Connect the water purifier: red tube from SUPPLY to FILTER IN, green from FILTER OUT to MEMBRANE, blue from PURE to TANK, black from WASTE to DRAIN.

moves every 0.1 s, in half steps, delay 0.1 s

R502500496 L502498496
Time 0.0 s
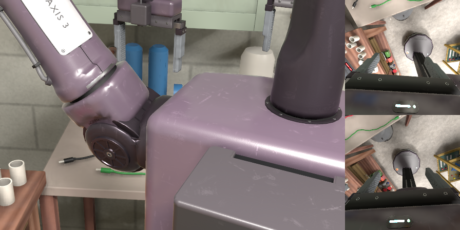C527 R561558429500600500592500461110e595499359 L493570442500600499592500461110e448508381

B503499502
B509497506
B518494511
B527490516
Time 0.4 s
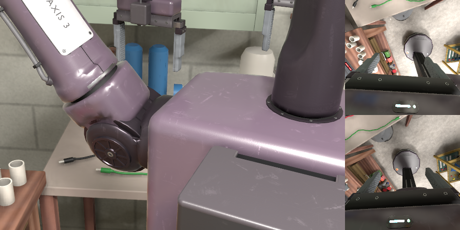C527 R561557431500600500592500462110e596499361 L493570443501600500592499462110e448508382

B536488521
L506500503 B542486525
B546485528
B549484530
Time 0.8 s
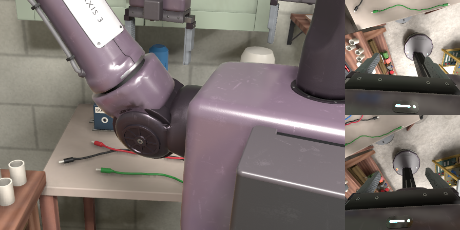C527 R568558446500600500595500468110e605500377 L498570454500600499595500468110e457508389

B552483531
B552483532
B550484531
R502498496 B547485528
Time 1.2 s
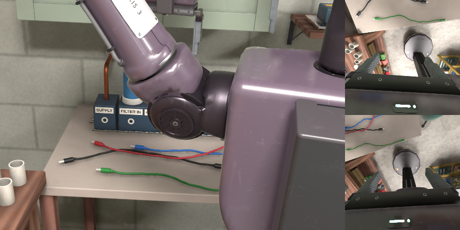C527 R572558468500600499597500478110e616499401 L503570468500600499598499478110e467508399

B542486525
B535488521
B527491517
B519494512
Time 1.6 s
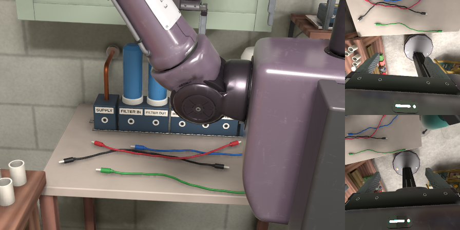C527 R575558485500600499599500485110e624499423 L505570480500600499599499485110e476508408

B511496507
hold
hold
hold
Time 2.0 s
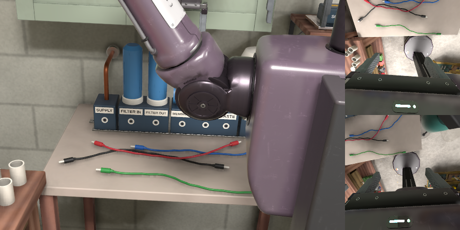C527 R575558488500600499599500486110e626499429 L505570482501600499599499487110e478508411

hold
hold
hold
R502496498
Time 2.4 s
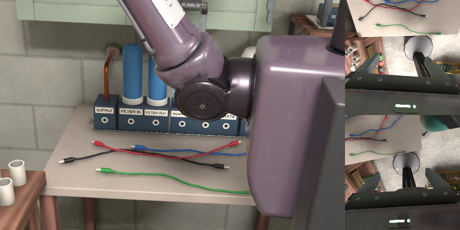C527 R575558488500600500599500486110e626499429 L506570482501600499599499487110e478508411

R501490494e498492500 Le492496503
R501484494e500484502 L501500494e486492505
R502478496e500478504 Le483490508
R502474498e498476504 Le481486510
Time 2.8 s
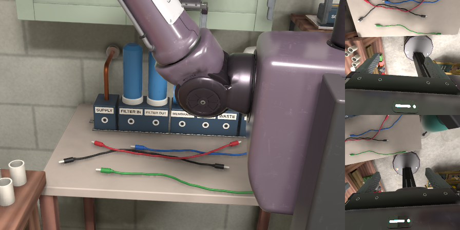C527 R575555488500600500599500486110e626498429 L506570482500600500599499487110e477507411

R502468498e498470504 Le479484512
R504464498e498466502 Le477482512
R504462498e498464502 Le477480512
R502460496e496462502 Le477478512
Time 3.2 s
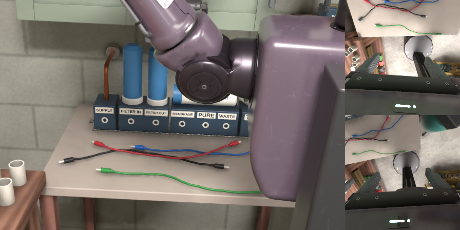C527 R575548488500600500599500486110e626491429 L506570482501600499599499487110e472503413

R502458496e496460502 Le479478514
R502458496e496460502 Le479476514
R504460498e498460502 L502498498e481476514
R504462498e498462504 Le483476514
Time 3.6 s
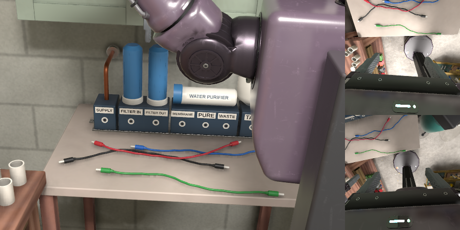C527 R575539488500600500599500486110e626482429 L506570482500600499599499487110e468498416

R504466496e498466504 Le485478513
R502468496e496470502 Le489480513
R502472496e496474500 Le491484511
R502478498e496480500 L502496498e493486509
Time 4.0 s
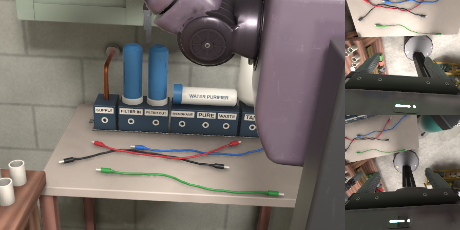C527 R575531488500600500599500486110e626474429 L506570482500600499599499487110e464493418

R504484498e496486502 Le497490506
R504490496e496492502
L502498496
hold
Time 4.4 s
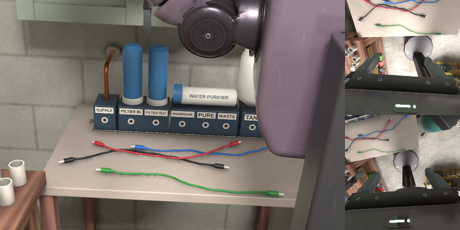C527 R575528488500600500599500486110e626470429 L506570482500600499599499487110e463491420

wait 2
R502498498 L500496500502500500500
L497496512506498497500
L489496529509494493500
L478496548515490489500
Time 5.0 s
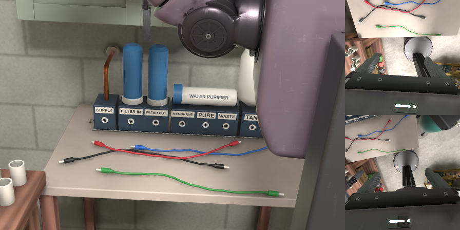C527 R575528488500600500599500486110e626470429 L505570483501600501599499487110e462492419

L466496565521486486500
L451500577527484484500
L435510584527480486500e458566500
L422522587527476488500e461572508
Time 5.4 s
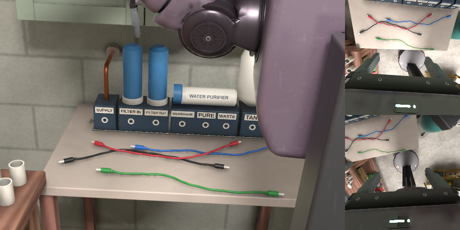C527 R575528488500600500599500486110e626470429 L497570497511598516599489496110e456500418

L412538588525474490500e465578515
L407556583522474494500e470582521
L408574575516474501500e474586528
L413590564510474505500e481584536
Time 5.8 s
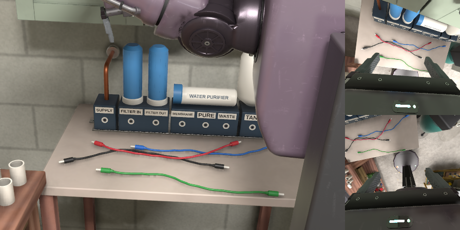C527 R575528488500600500599500487110e626470429 L481577515515593534598480510110e448517421

L422600553505478510500e488580541
L436602544501482514500e494572543
L449600533497486516500e502564544
L462590524495488516500e506556542
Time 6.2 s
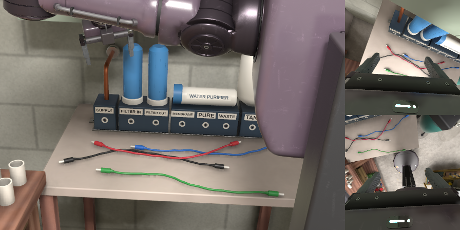C527 R575528488500600500599500486110e626470429 L461600530503591541595485527110e445534429

L471576517495492516500e506548540
L479558512495496514500e507536534
Re490504499 L487538507497498512500e506524526
L494520503499498508500
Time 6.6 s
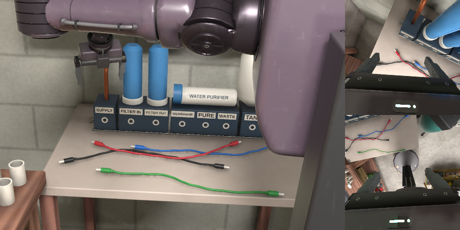C527 R575528488500600499599500486110e627470430 L453618535491592537594496533110e447544437

hold
hold
hold
hold
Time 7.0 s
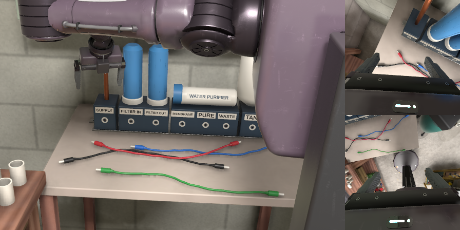C527 R575528488500600500599500486110e626470429 L452621536487592536594500534110e447545438

hold
hold
L504498496
L503496494
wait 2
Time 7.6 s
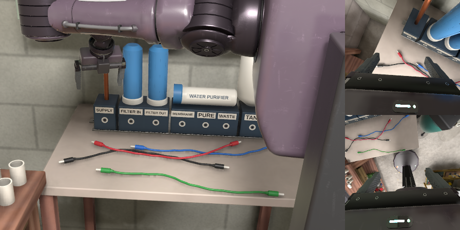C527 R575528488500600499599500486110e626470429 L453621536487592536594500534110e447545438

hold
L502506498500496500460
L502518498500490500460
L502536496500480500460
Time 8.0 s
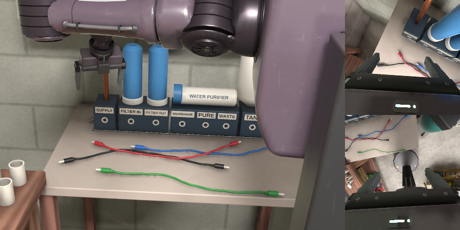C527 R575528488500600500599500486110e626470429 L453622535486592536593500536110e447545438

L502550496500472500500
L502558496502470500460
L502564496502468500460
L500564496500466500460
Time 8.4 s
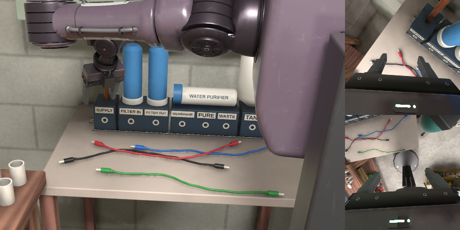C527 R575528488500600500599500486110e626470429 L453632535480592533586500552075e449550442

L499564494500466502468
L502562496500466502500
L501562494500466500500
L501558494500468500500
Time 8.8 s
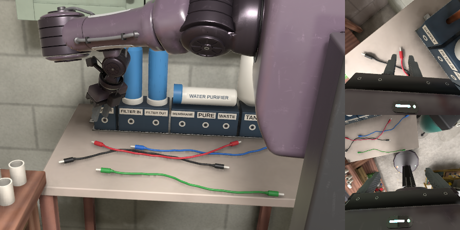C527 R575528488500600500599500486110e626470429 L452649535471592525567500575028e453559448

L502552496502470500500e525530528
L502538496502478500500
L500520496500488500500
L502508496500494500500
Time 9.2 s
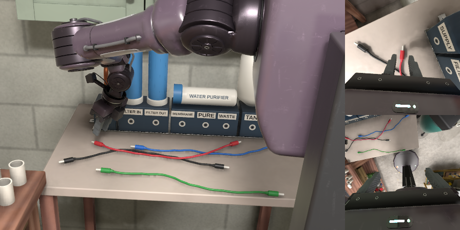C527 R575528488500600500599500486110e627470429 L452659534467592520551500586028e457565453

hold
hold
hold
hold
L500508500500502500500
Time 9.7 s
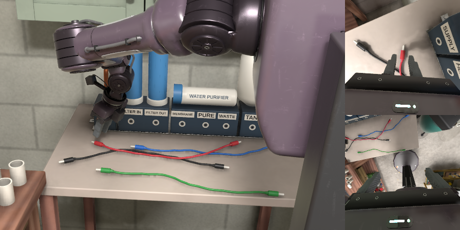C527 R575528488500600500599500486110e627470429 L452660534467592519549500587028e458566453

L500518500
L500530500498504498500
L498536500498504496500
L500532500498504496500
